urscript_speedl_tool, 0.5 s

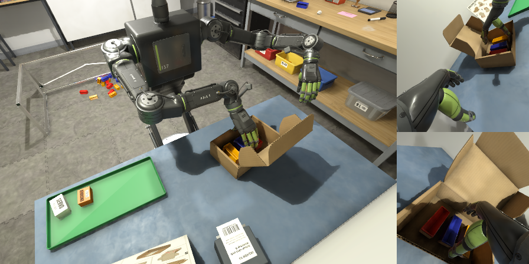R 167 673 570, 0 100 1, 62 1 -78, 96, tips 15 -10 124, 21 104 124, 4 105 125, -13 105 121, -27 100 105. L 440 607 757, -3 98 -17, 18 17 97, 80, tips 15 1 124, 21 -94 126, 4 -95 125, -13 -95 121, -28 -96 106. Base. Camera 760, -3 74 67, 100 4 0

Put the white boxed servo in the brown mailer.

speedl(in_tool([-0.217, -0.029, -0.090, 0.00, 0.00, 0.45]), a=5) # right
rq_move(75) # right
set_thumb([0.000, 0.026, 0.001]) # right
set_index([0.000, -0.027, 0.001]) # right
set_middle([0.000, -0.028, 0.000]) # right
set_ring([0.000, -0.029, 0.000]) # right
set_little([0.001, -0.017, 0.009]) # right
speedl(in_tool([0.001, 0.000, 0.000, 0.00, 0.00, 0.00]), a=5) # left
rq_move(43) # left
set_thumb([0.000, 0.000, 0.000]) # left
set_index([0.000, 0.000, 0.000]) # left
set_middle([0.000, 0.000, 0.000]) # left
set_ring([0.000, 0.000, 0.000]) # left
set_little([0.000, 0.000, 0.000]) # left
set_base([0.000, 0.000, 0.000])
